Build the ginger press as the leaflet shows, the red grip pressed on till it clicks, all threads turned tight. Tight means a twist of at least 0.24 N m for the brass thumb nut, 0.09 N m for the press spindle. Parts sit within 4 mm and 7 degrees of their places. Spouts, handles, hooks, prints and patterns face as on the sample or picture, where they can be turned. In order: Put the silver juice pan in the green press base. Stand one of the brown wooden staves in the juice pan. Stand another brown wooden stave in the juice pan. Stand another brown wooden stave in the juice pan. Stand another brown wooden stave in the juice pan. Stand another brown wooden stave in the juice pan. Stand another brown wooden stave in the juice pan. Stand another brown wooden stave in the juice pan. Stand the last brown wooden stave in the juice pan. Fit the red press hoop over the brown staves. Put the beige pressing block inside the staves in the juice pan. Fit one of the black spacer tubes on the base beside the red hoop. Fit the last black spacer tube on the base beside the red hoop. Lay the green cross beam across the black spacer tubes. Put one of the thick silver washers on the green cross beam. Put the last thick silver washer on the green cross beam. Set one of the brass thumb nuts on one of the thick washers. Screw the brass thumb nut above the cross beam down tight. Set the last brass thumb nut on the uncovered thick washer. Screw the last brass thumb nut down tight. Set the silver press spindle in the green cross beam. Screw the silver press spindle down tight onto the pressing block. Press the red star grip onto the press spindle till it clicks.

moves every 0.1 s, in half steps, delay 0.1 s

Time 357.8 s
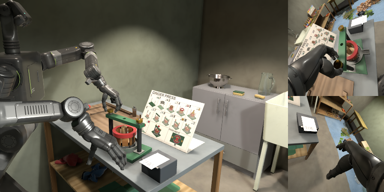C517 R471613425500600500600500496096t515488623i521606624m504606625r487607622l472604602e386552377 L459608548500600500402500518040t517483624i524427625m506427625r490460566l479461560e411537625

L533498518t497498500
L537498505t498496500e508494491
L535500489t500495500
L528500477t502494500
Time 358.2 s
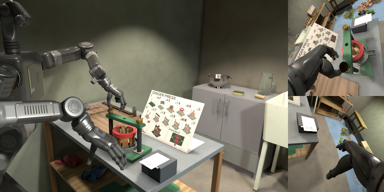C517 R471613425500600500600500496096t515488623i521606624m504606625r487607622l472604602e386552377 L465608551499600500402499518042t512484624i524427625m506427625r490460566l479461560e410537626

L516500466t504493500
L502498460t506493500
L486500459t508496500
L471500470t509501501
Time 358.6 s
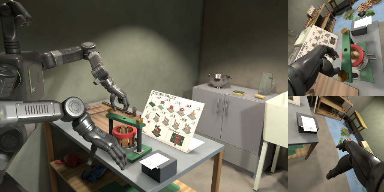C517 R471613425500600500600500496096t515488623i521606624m504606625r487607622l472604602e386552377 L469608545500600500402500518031t511474624i524427625m506427625r490460566l479461560e415537621

L460500481t507504501
L456500497t505507501e496496504
L458502512t501508501e488494513
L469500526t498504500
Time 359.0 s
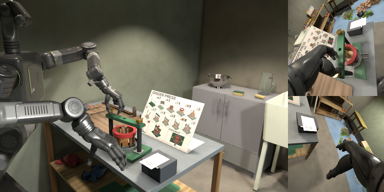C517 R471613425500600500600500496096t515488623i521606624m504606625r487607622l472604602e386552377 L462608542500600500402500518034t520476624i524427625m506427625r490460566l479461560e416537619

L481500534t496503500
L491498530t495502500
Lt494501500
Lt496499500
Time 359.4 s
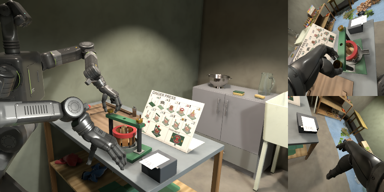C517 R471613425500600500600500496096t515488623i521606624m504606625r487607622l472604602e386552377 L459609547500600500402500518039t516481625i524427625m506427625r490460566l479461560e412537624

Lt499498500
hold
L502498504
L510496515t501497500
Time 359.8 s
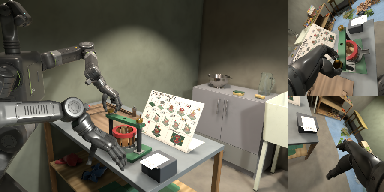C517 R471613425500600500600500496096t515488623i521606624m504606625r487607622l472604602e386552377 L459609547500600500402500518039t514481625i524427625m506427625r490460566l479461560e411537624

L520494525
L529496525t500495499
L536496515
L537498499t500491499
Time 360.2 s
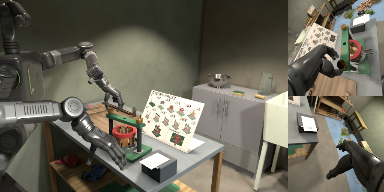C517 R471613425500600500600500496096t515488623i521606624m504606625r487607622l472604602e386552377 L462608551500600500402500518042t515484625i524427625m506427625r490460566l479461560e410537626

L532498484t501490499
L522498471t503491499
L510498463t506492499
L495500462e523494473
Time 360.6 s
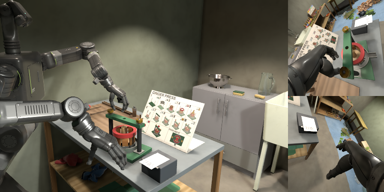C517 R471613426500600500600500496096t515488623i521606624m504606625r487607622l472604602e386552377 L469608548500600500402500518033t510475623i524427625m506427625r490460566l479461560e413537623

L479502467t507500500
L468500478t506504501
L463500492t502506501
L463500506t500508502
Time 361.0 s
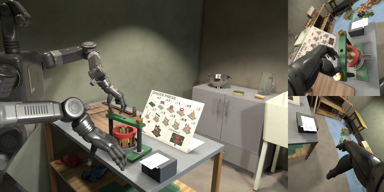C517 R471613425500600500600500496096t515488623i521606624m504606625r487607622l472604602e386552377 L465608542500600500402500518029t518472623i524427625m506427625r490460566l479461560e416537619

L468500519t498507501
L477500530t496507501
L487500537t495507501
L504500540t493505500
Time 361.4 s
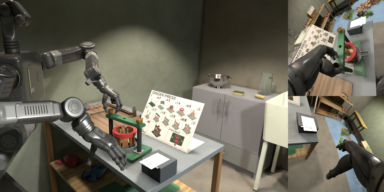C517 R471613425500600500600500496096t515488623i521606624m504606625r487607622l472604602e386552377 L459608545500600500402500518037t520480624i524427625m506427625r490460566l479461560e414537622

L516500535t493501500
L527500523e494494503
L533498512t498497500
L534498496t500496500
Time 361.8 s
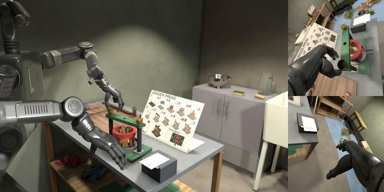C517 R471613426500600500600500496096t515488623i521606624m504606625r487607622l472604602e386552377 L463609551500600500402500518041t513484625i524427625m506427625r490460566l479461560e410537626

L531498485t502494499
L521500473t504494499
L509498464t506494500
L495498462t508496500
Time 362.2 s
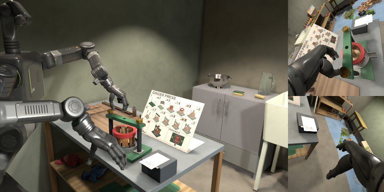C517 R471613426500600500600500496096t515488623i521606624m504606625r487607622l472604602e386552377 L468609548500600500402500518037t508479623i524427625m506427625r490460566l479461560e413537623

L479500464t510499501
L466502475t509504501
L459502488t507507501
L459502505t504509501e492494509
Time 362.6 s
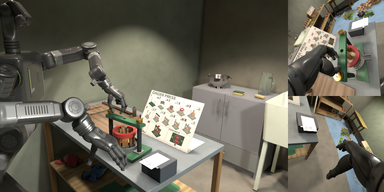C517 R471613425500600500600500496096t515488623i521606624m504606625r487607622l472604602e386552377 L466609542500600500402500518030t518472623i524427625m506427625r490460566l479461560e416537619

L465500519t500509501e485494516
L477498530t497504501
L487498531t495502501
L495500523t494500500
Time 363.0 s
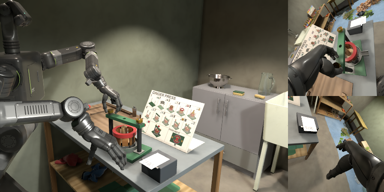C517 R471613425500600500600500496096t515488623i521606624m504606625r487607622l472604602e386552377 L460609545500600500402500518039t520482625i524427625m506427625r490460566l479461560e413537622

Lt494498500
Lt496497499
Lt497496499
hold
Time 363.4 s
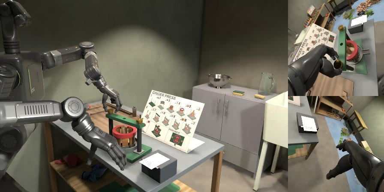C517 R471613425500600500600500496096t515488623i521606624m504606625r487607622l472604602e386552377 L459609547500600500402500518039t513482624i524427625m506427625r490460566l479461560e412537624

Lt499495499
L503498506
L510496515t501495500
L519496524
L527496523t501493500
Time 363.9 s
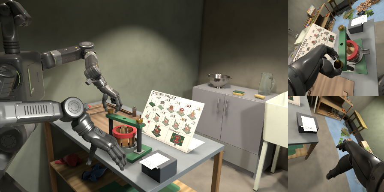C517 R471613425500600500600500496096t515488623i521606624m504606625r487607622l472604602e386552377 L460609548500600500402500518040t514482624i524427625m506427625r490460566l479461560e411537625

L534498513t500491499
L535498498
L534498485t503490499
L523498473t505491499
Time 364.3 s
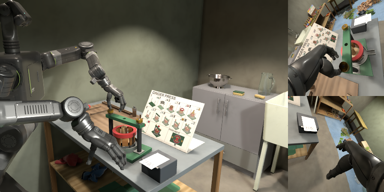C517 R471613426500600500600500496096t515488623i521606624m504606625r487607622l472604602e386552377 L465609551500600500402500518039t511481625i524427625m506427625r490460566l479461560e411537625

L509498464t506494499e525494471
L492500462t506498499
L481500468t506502500
L470500479t504504501
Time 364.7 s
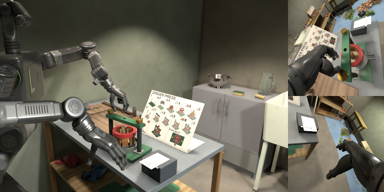C517 R471613425500600500600500496096t515488623i521606624m504606625r487607622l472604602e386552377 L468608545500600500402500518029t514471623i524427625m506427625r490460566l479461560e415536620

L464500491t502506501
L463500506t500507501
L468500519t499507501
L477500530t497507501
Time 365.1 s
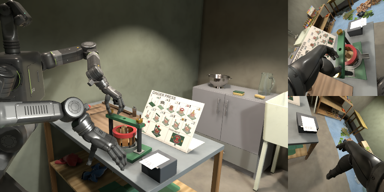C517 R471613425500600500600500496096t515488623i521606624m504606625r487607622l472604602e386552377 L462609542500600500402500518032t520474623i524427625m506427625r490460566l479461560e416537620

L488500536t496505501
L505498538t494503501
L516498532t495500500e482494519
L529498522t495497500e494490503
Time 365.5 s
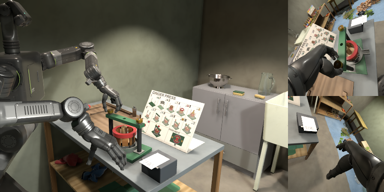C517 R471613425500600500600500496096t515488623i521606624m504606625r487607622l472604602e386552377 L459609548500600500402500518041t518484625i524427625m506428625r490460566l479461560e411538625

L533498512e504496493
L534498496t499494500e514502486
L531498485t501492499e519500480
L521500473t503493499
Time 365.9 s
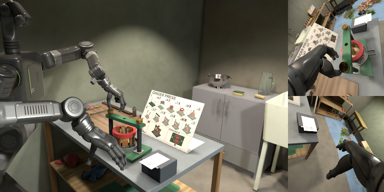C517 R471613425500600500600500496096t515488623i521606624m504606625r487607622l472604602e386552377 L465609551500600500402500518041t511484625i524427625m506427625r490460566l479461560e411537625

L511498466t506493499
L495498462t508495500
L481498465t509499501
L467500474t509503501
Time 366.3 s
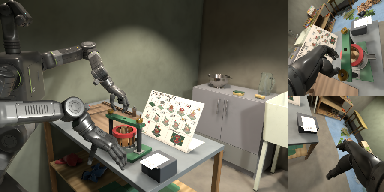C517 R471613425500600500600500496096t515488623i521606624m504606625r487607622l472604602e386552377 L469609545500600500402500518031t510473623i524427625m506427625r490460566l479461560e415536620

L462502488t507507501
L459502505t504509501
L465500519t501509501
L475500529t497505501
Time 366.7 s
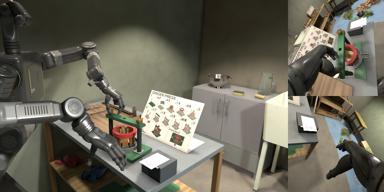C517 R471613425500600500600500496096t515488623i521606624m504606625r487607622l472604602e386552377 L462609542500600500402500518034t521476624i524427625m506427625r490460566l479461560e415537621

L487500531t494504501
L495498523t494501500e485494516
Lt494499500
Lt496498500
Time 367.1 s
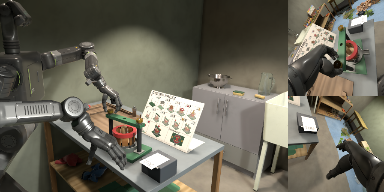C517 R471613425500600500600500496096t515488623i521606624m504606625r487607622l472604602e386552377 L459609547500600500402500518040t517482625i524427625m506427625r490460566l479461560e412537624

L500500500t497498500
Lt498497499
Lt499496499
hold
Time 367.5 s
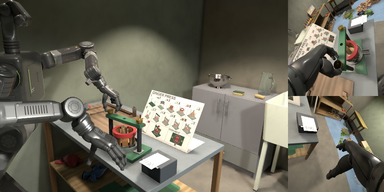C517 R471613425500600500600500496096t515488623i521606624m504606625r487607622l472604602e386552377 L459609547500600500402500518039t513482625i524427625m506427625r490460566l479461560e412537624

Lt500496499
Lt500495499
L503498503
Lt501495500
hold
Lt501494500
L504498510t501493499
L513498521
L523498525t500492499
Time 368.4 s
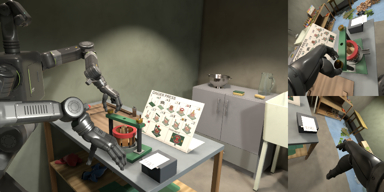C517 R471613425500600500600500496096t515488623i521606624m504606625r487607622l472604602e386552377 L459609548500600500402500518039t516482625i524427625m506427625r490460566l479461560e411537624

L534498522
L538498506t499490499
L537498491t501489499
L528498477t503491499
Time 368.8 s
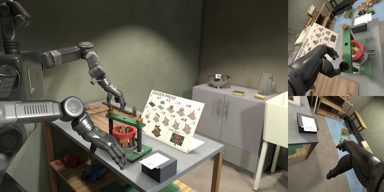C517 R471613426500600500600500496096t515488623i521606624m504606625r487607622l472604602e386552377 L465609551500600500402500518037t512479624i524427625m506427625r490460566l479461560e410537625

L516498466t505494499
L502500463e525496471
L487500468t504502500e518494478
L477498478t501505501
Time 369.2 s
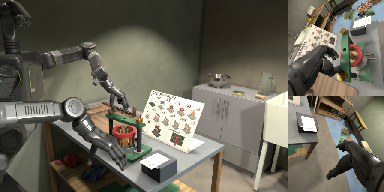C517 R471613425500600500600500496096t515488623i521606624m504606625r487607622l472604602e386552377 L468609544499600500402499518029t516471623i524427625m506427625r490460566l479461560e415537620

L467498488t500508501
L465500499t499510502
L465500514t498510501
L469502526t496512501
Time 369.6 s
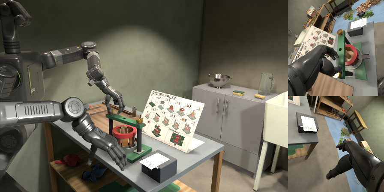C517 R471613425500600500600500496096t515488623i521606624m504606625r487607622l472604602e386552377 L463609542500600500402500518031t519473624i524427625m506427625r490460566l479461560e416537619

L480502536t494511501
L491500533
Lt494502500
Lt499497500
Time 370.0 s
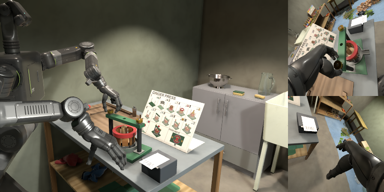C517 R471613426500600500600500496096t515488623i521606624m504606625r487607622l472604602e386552377 L459609547500600500402500518042t514485625i524427625m506427625r490460566l479461560e412537624

Lt501495500
Lt502495500
L499498501t503494500
Lt503494499
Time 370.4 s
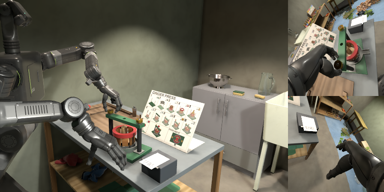C517 R471613425500600500600500496096t515488623i521606624m504606625r487607622l472604602e386552377 L459609547500600500402500518041t513484625i524427625m506427625r490460566l479461560e412537624

L496498504t503493499
L489498506
L487498505500478500500t501494499e508496491
L492500503500446500500e532494464
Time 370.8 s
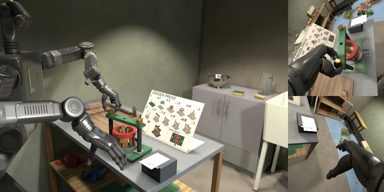C517 R471613425500600500600500496096t515488623i521606624m504606625r487607622l472604602e386552377 L458609548500600500401500517036t516478624i524427625m506427625r490460566l479461560e411537625

L497500500500422500500t499500500
L500500500500414500500t499502501
L500498500500432500500t499503501
L499498501500464500500
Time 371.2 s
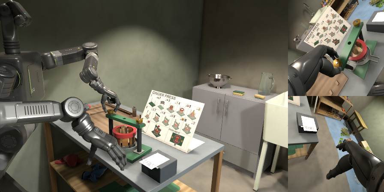C517 R471613425500600500600500496096t515488623i521606624m504606625r487607622l472604602e386552377 L458609547500600499406500467035t516478624i524427625m506427625r490460566l479461560e419538616

hold
hold
hold
hold
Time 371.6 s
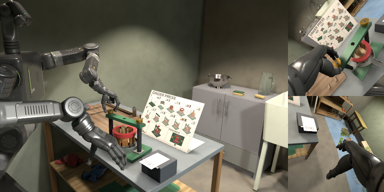C517 R471613425500600500600500496096t515488623i521606624m504606625r487607622l472604602e386552377 L457609548500600499409500458036t515479625i524427625m506427625r490460566l479461560e421538613

hold
hold
L497498500
hold
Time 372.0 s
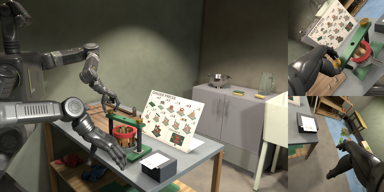C517 R471613425500600500600500496096t515488623i521606624m504606625r487607622l472604602e386552377 L458609547500600499409500459036t515479625i524427625m506427625r490460566l479461560e421538612

hold
hold
L500500503500462500500e520498464
L500500503500424500500
L500500500500402500500e542498418
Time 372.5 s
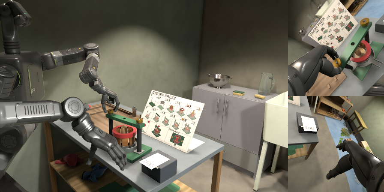C517 R471613425500600500600500496096t515488623i521606624m504606625r487607622l472604602e386552377 L457609547500600499412499452036t515479625i524427625m506427625r490460566l479461560e423538611

L500500500501406501500e532472420
L499496501503438500500
Le507484476
hold
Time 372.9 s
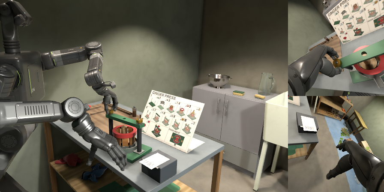C517 R471613425500600500600501496096t515488623i521606624m504606625r487607622l472604602e386552377 L458609547500600500454500411036t515479625i524427625m506428625r490460566l479461560e429535596

hold
hold
L500500500
Lt500496500i500502501m500503500
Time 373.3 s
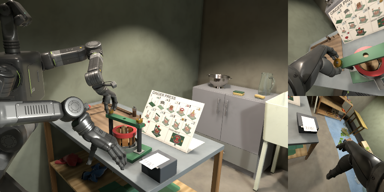C517 R471613425500600500600500496096t515488623i521606624m504606625r487607622l472604602e386552377 L457609547500600500456500410036t515479625i524427625m506427625r490460566l479461560e429535596

Lt500494500i500504501m500505500
Lt500494500i500504500m500505500
L499500504t500494500i500507500m500505500
L499500504499504499500t500500499i500507500m501500500
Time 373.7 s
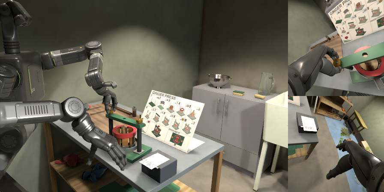C517 R471613425500600500600500496096t515488623i521606624m504606625r487607622l472604602e386552377 L458609547500600500455500411030t515475625i524431626m506431626r490460566l479461560e429535596

L499500501499522499500t500494498i499502499m500502499
L499500501499544501500t501486496i499504498m500505498r500500498l500500498
L499498501499556501500t501482496i499506498m500507498r500500497e482482533
L499498501500560500500t501484496i499507498l501500497
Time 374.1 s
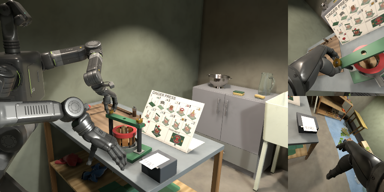C517 R471613425500600500600500496096t515488623i521606624m504606625r487607622l472604602e386552377 L458609547500600500443500418028t516474624i524432626m506432625r490460566l479461559e428534599

L500498503501560499500r500500497
L500498503500560500500m500507497r500500497l501499498
L500498503499560499500l500500498e470488549
L500498503499560499500t500483495i499508498m500507497r500500497l500500498
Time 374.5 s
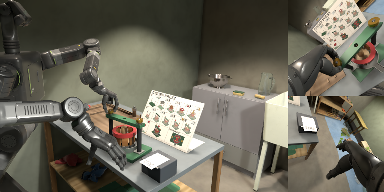C517 R471613425500600500600500496096t515488623i521606624m504606625r487607622l472604602e386552377 L457609547500600500415500447026t516474624i524432625m506432625r490460562l479460556e424532606

L500498500500560500500l500500498
L501498501500560500500t501481495i499509498m500508498r500499497l500499498
L501498501499560499500t501480494m500509497r500499497l500499498
L500498503499560499500t502479494l500499498e461494546
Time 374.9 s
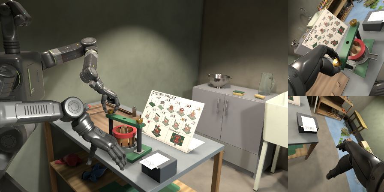C517 R471613425500600500600500496096t515488623i521606624m504606625r487607622l472604602e386552377 L457609547499600500401500486026t515474624i524433625m506432625r490460559l479460554e417531616

L501498501500560500500r500499498l500499498
L501498501500560500500
L500498500499560501500
L500500500499560501500t501479494r499498499
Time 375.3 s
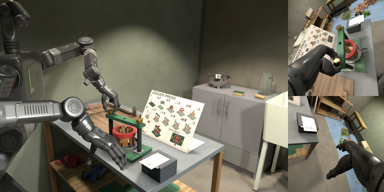C517 R471613425500600500600500496096t515488623i521606624m504606625r487607622l472604602e386552377 L457609547500600501405500532026t516474624i524433625m506433625r490458556l478458551e409530625

L500500500499560501500e481494517
L500498500500560500500e486506514
L500500500500560500500e489516517
L500500500500560500500
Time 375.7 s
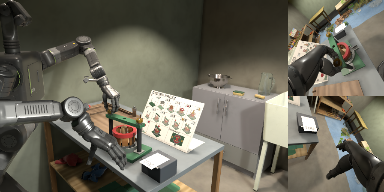C517 R471613425500600500600500496096t515488623i521606624m504606625r487607622l472604602e386552377 L457610547499600501423499563026t516474624i524433625m506433625r490457556l478458551e406529627

L500498500499560499500
L500500500500560500500
L500500500500562500500
L500500500499562501500
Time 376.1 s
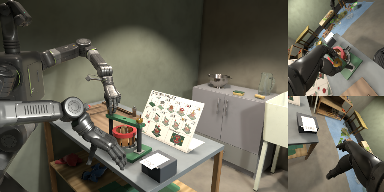C517 R471613425500600500600500496096t515488623i521606624m504606625r487607622l472604602e386552377 L458610548500600501454499589026t516474624i524433625m506433625r489457556l478458551e406534629

L500498500499562501500
L499498499499558501500
L499498499500538500500
L499498499500516500500
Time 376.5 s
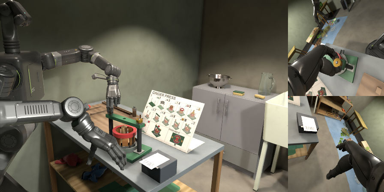C517 R471613425500600500600500496096t515488623i521606624m504606625r487607622l472604602e386552377 L458610548500600500493500600026t517474624i524433625m507433625r489457556l478458551e409543628

L499498499500504500500
hold
hold
Lt499489498i499505499m500504499
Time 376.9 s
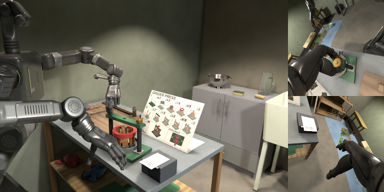C517 R471613425500600500600500496096t515488623i521606624m504606625r487607622l472604602e386552377 L458610548500600500501500600026t517474624i524433625m507433625r489457556l478458551e410545627

L499496499t499500500i500501500m500501500e501494499
Re500496500 Lt500501500i500499500m500499500e503492497
L497498500501494501500t500501500i500498500m500498500
L496502502501466501500t500501500i500497500m500497500
L497500503500434500500t500502500i500497500m500496500e475452515
